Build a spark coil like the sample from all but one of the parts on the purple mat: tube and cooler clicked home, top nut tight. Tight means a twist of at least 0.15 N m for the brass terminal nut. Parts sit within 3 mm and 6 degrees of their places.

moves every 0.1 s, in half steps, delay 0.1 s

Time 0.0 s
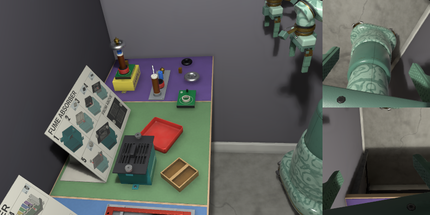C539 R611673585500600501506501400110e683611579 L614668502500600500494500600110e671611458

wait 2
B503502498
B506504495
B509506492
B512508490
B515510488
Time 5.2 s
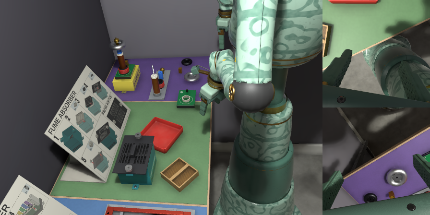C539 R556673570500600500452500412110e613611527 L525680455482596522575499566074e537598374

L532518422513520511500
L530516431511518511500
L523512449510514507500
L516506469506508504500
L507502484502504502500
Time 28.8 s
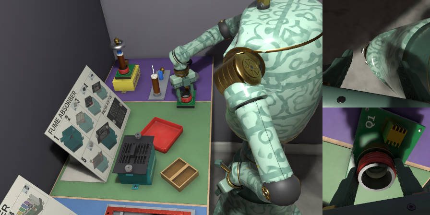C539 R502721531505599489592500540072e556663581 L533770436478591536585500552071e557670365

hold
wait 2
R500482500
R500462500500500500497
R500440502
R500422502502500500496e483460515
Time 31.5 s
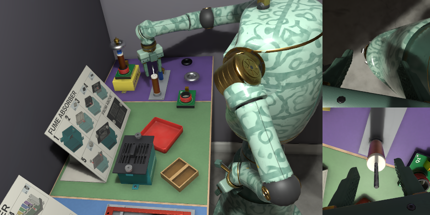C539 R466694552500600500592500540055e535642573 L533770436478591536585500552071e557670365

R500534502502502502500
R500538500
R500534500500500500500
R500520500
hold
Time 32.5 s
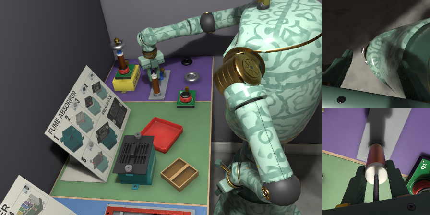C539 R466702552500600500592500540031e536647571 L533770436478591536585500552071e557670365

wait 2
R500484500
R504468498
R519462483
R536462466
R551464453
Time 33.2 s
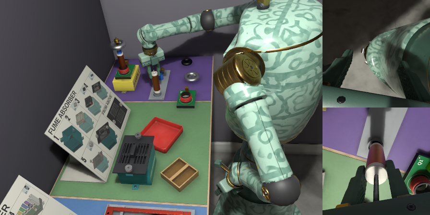C539 R469696549499600500592500540031e537644575 L533770436478591536585500552071e557670365

R559466443
R563468439
R563468439e505486512
R559474443
R551480453
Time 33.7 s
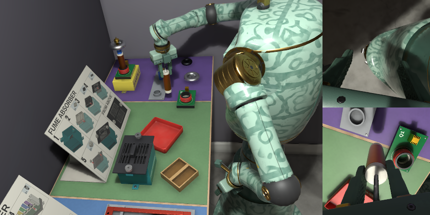C539 R485687534499600500592501540031e540640580 L533770436478591536585500552071e557670365

R532496472
R513512489
R502512496
R500504498
hold
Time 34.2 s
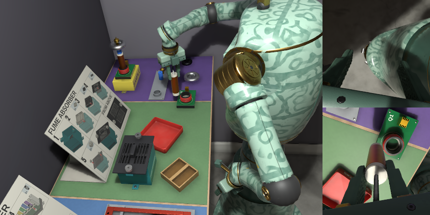C539 R490687529500600500592500540031e540640580 L533770436478591536585500552071e557670365

hold
hold
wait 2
R518502503
R536508508
R548510511
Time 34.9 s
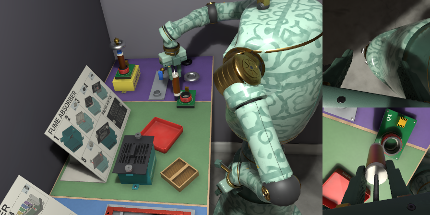C539 R494688529499600500592500540031e543641583 L533770436478591536585500552071e557670365

R550512511
R534516508
R514520503
R504522500
R500524500
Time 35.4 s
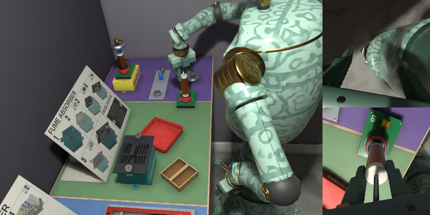C539 R502693531500600500592500540031e548644586 L533770436478591536585500552071e557670365

R500524500
R500520500
R502512500
hold
R500498500
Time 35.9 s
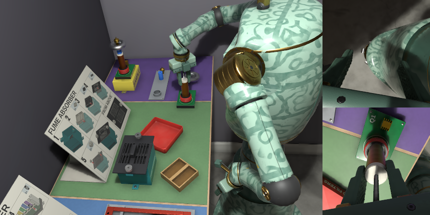C539 R502698531500600500592500540031e549647585 L533770436478591536585500552071e557670365

hold
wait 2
R500504500
R500510500
R500512500
R500514500
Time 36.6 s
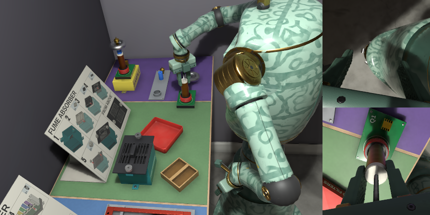C539 R501699531500600500592500540031e549648585 L533770436478591536585500552071e557670365

R500520500
R500524500
hold
R500522500
R500516500
R500510500e504512496
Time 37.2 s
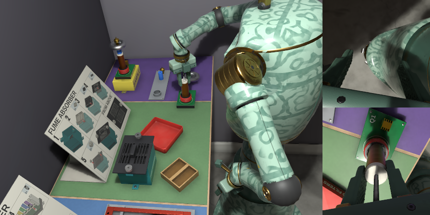C539 R502699531500600500592500540031e549648585 L533770436478591536585500552071e557670365

R500502500e502508498
R500496500
hold
hold
hold
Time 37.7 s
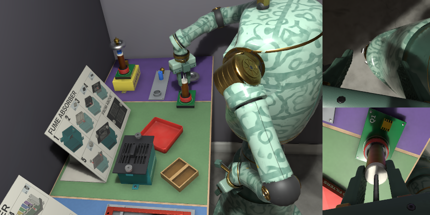C539 R501699531500600500592500540031e549649585 L533770436478591536585500552071e557670365

R500496500
R500496500
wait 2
R500500500
R500504500
hold
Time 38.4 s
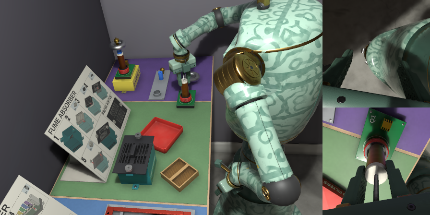C539 R501699531500600500592500540031e549649585 L533770436478591536585500552071e557670365

R500504500500500500523
hold
hold
hold
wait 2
R502480500
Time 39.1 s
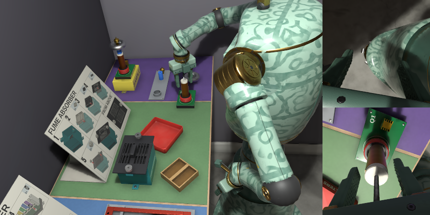C539 R501699531500600500592500540054e550649585 L533770436478591536585500552071e557670365

R500462504
R487450523
R476444545500500500496
R467446560
R460454570500500500496
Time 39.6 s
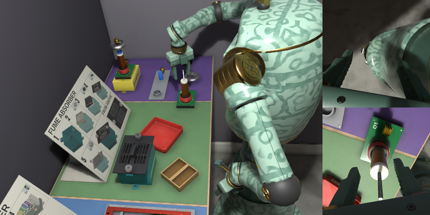C539 R498688538499600500592501540050e549639589 L533770436478591536585500552071e557670365

R458474574
R458498576e506508502
R458524578
R458544578502500500497
R458552576
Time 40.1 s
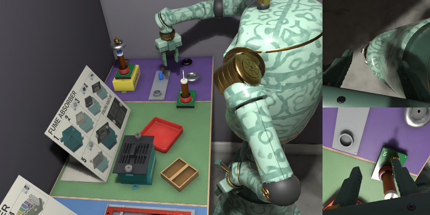C539 R486687559500600500592500540045e551641589 L533770436478591536585500552071e557670365

R458554576
R458554576
R458554576502500502497
R460552572
R465548562
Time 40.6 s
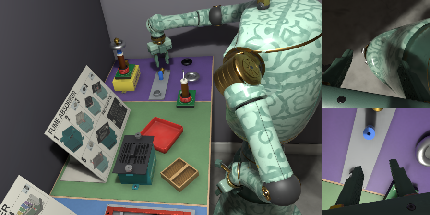C539 R474701580501600500592499540042e545647582 L533770436478591536585500552071e557670365

R478540541
R489532517
R498520504
hold
R500500500
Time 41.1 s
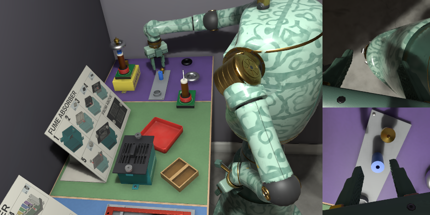C539 R471709588500600500592500540042e542648578 L533770436478591536585500552071e557670365

hold
hold
R502510494
R505524488
R505536488
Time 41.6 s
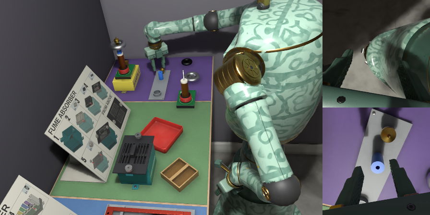C539 R471712586500600501592500540042e542650578 L533770436478591536585500552071e557670365

R504544492498500500500
R502538496
R502528498
R502514500
hold
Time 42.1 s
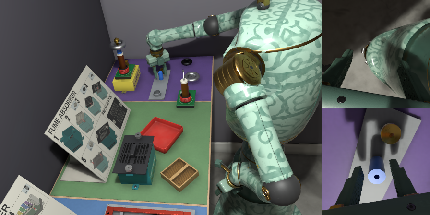C539 R471721585500600500592500540042e542653575 L533770436478591536585500552071e557670365

R500498500
R500498500500500500460
R500498500500500500460
R500498500500500500463
hold
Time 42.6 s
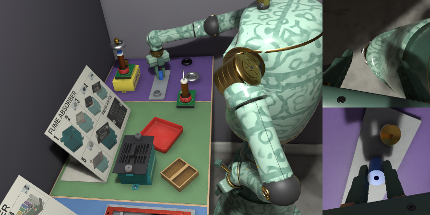C539 R471721585500600500592500540023e542653575 L533770436478591536585500552071e557670365

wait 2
R500482498
R502464496
R511448483
R520436465
R529430449
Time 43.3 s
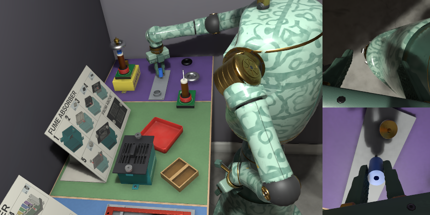C539 R473712583499600500592500540023e546652581 L533770436478591536585500552071e557670365

R535430440
R535430438
R535430438
R535428438
R535428438
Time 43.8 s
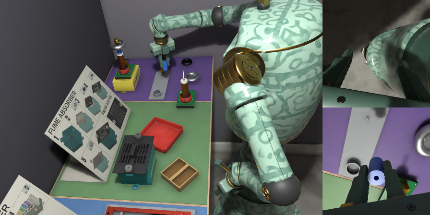C539 R482692566499600500592501540023e551645588 L533770436478591536585500552071e557670365

R535428438
R535430436
R535434436
R538440434
R540454428
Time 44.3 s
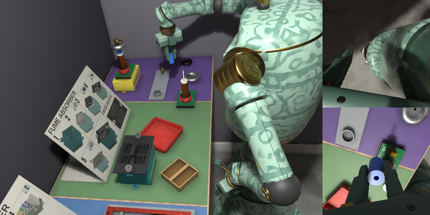C539 R491673549499600500592501540023e549631591 L533770436478591536585500552071e557670365

R544472422
R544488420
R540498428
R524510455
R509520480
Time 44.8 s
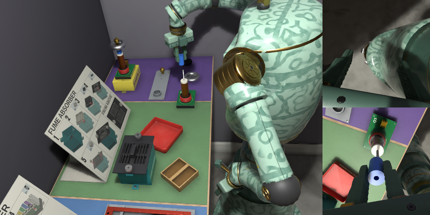C539 R502669530499600500592500540023e544625587 L533770436478591536585500552071e557670365

R502514494
R502504498
hold
hold
hold
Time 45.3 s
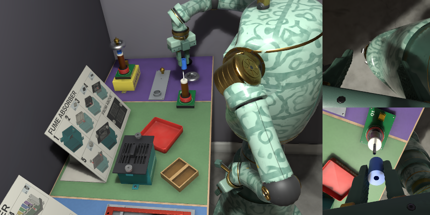C539 R503671528500600500592500540023e544627587 L533770436478591536585500552071e557670365

hold
hold
R495506510
R491514520
R493516516
R498514508
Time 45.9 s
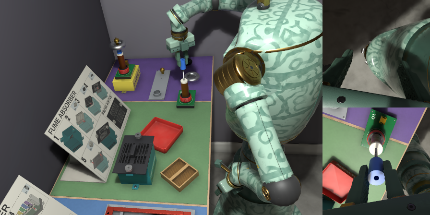C539 R501674531500600499592500540023e545629588 L533770436478591536585500552071e557670365

R500512502
R500512500
hold
hold
hold
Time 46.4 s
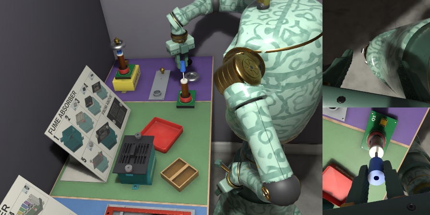C539 R501676531500600500592500540023e546631588 L533770436478591536585500552071e557670365

R500514500
R500530500
R500544500
R500550500e508546494
R500542500e508542494
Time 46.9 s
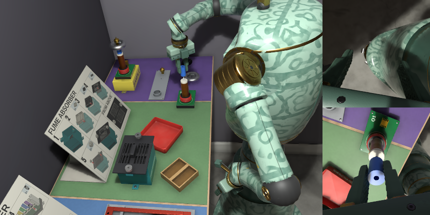C539 R501685532500600500592500540023e547638587 L533770436478591536585500552071e557670365

R500530500
R500516500
R500506500500500500519
R500502500
hold
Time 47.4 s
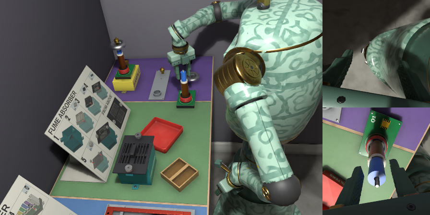C539 R501689532500600500592500540042e548642586 L533770436478591536585500552071e557670365

hold
hold
hold
R500480500
R502460506500500500512
R506450530
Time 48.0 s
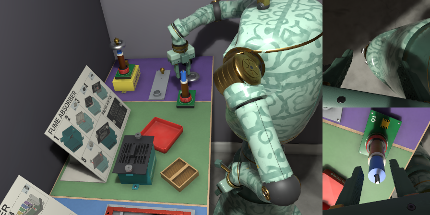C539 R501685532500600500592500540053e547638587 L533770436478591536585500552071e557670365

R513452557500500500515
R516472577
R517498587500500500510
R518534583
R516560577502500500509e561550517
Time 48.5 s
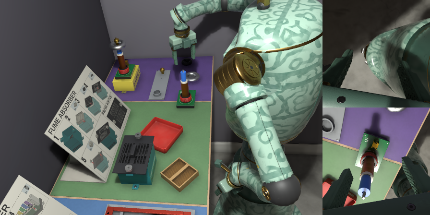C539 R505682552500600499592501540078e561636597 L533770436478591536585500552071e557670365

R514574575
R514578575500500500510
R514578573
R514576573502500500508
R514574569
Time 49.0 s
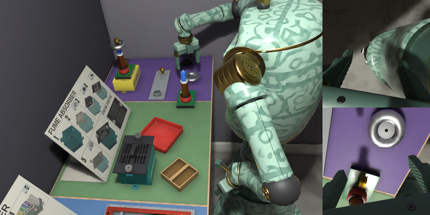C539 R509703573500600500592500540105e576649599 L533770436478591536585500552071e557670365

R513568561
R508554540
R503538518
R500520504
hold
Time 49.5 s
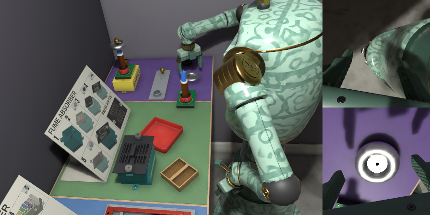C539 R511716582501600500592499540105e581654598 L533770436478591536585500552071e557670365

hold
hold
hold
R500510494
R503522488
R505534488
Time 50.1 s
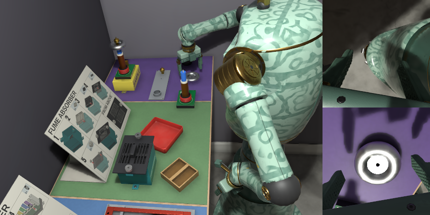C539 R511718581500600500592500540105e581656597 L533770436478591536585500552071e557670365

R505540490
R504534494
R502526498
R500514500
hold
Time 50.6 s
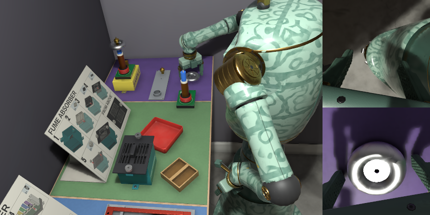C539 R512726580500600500592500540105e582659595 L533770436478591536585500552071e557670365

hold
R502498500500502502460
R500498500500502500460
R500500500500500500460
R500500500500498500490
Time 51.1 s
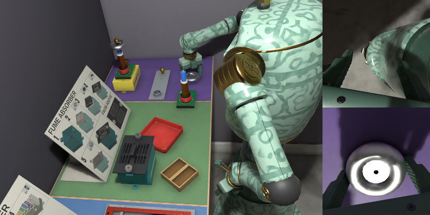C539 R512727580500600500592500539084e582659595 L533770436478591536585500552071e557670365

R502498500500500500490
R500498500500500500490
hold
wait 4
R500484496
R501464490
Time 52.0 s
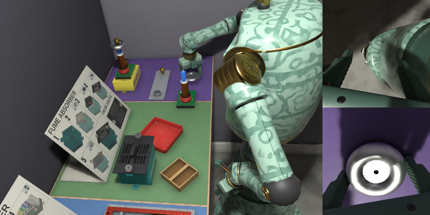C539 R512726580500600500592500540084e582659595 L533770436478591536585500552071e557670365

R501446472
R500432454
R501424444
R501418440
R501418440
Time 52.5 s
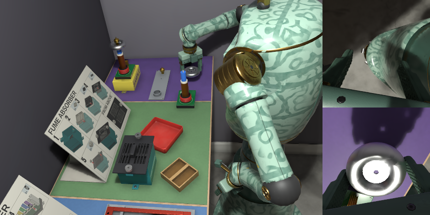C539 R512709569499600501592501540084e578652598 L533770436478591536585500552071e557670365

R501418440
R501416438
R501416438
R501418438
R501420438
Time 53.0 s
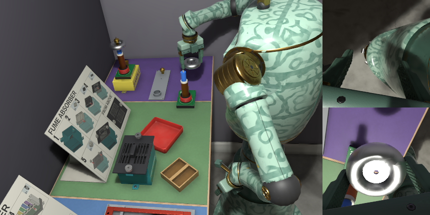C539 R513686553499600501592501540084e566638599 L533770436478591536585500552071e557670365

R500434430
R500452422e437462473
R502474418e438478467
R502492422e442490463
R501508448
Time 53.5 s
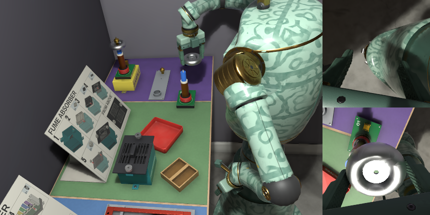C539 R513673532500600501592500540084e550629591 L533770436478591536585500552071e557670365

R501518476
R502514494
hold
R500500500
hold
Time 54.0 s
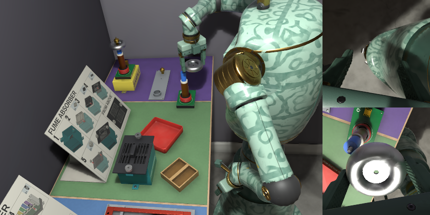C539 R513676527500600500592500540084e548631590 L533770436478591536585500552071e557670365

hold
hold
hold
R482500507
R463502514
R451504517
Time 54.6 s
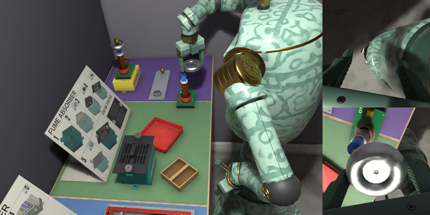C539 R509676529500600500592500540084e547632589 L533770436478591536585500552071e557670365

R449506517
R465512512
R486518505
R496522502
R500524500
